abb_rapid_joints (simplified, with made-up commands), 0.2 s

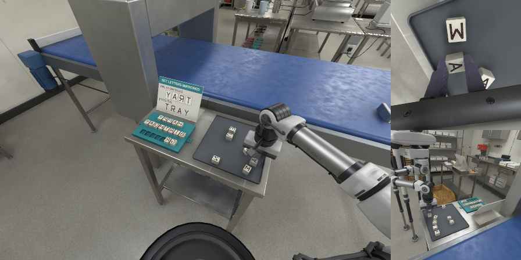R joints 89 92 -90 119 -89 88 -122, 613 -212 28, 1 0 -100, 48 88 0, 25. Torso joints 607. Base. Head 2 46. Camera 251 2 559, 70 2 -72, 3 -100 0
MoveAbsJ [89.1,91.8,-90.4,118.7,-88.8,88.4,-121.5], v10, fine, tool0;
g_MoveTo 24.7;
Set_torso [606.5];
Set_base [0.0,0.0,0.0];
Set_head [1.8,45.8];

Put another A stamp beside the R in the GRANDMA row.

MoveAbsJ [89.1,91.8,-88.8,118.7,-88.0,89.8,-121.5], v60, fine, tool0;
g_MoveTo 0.0;
Set_base [-0.1,-0.2,0.0];
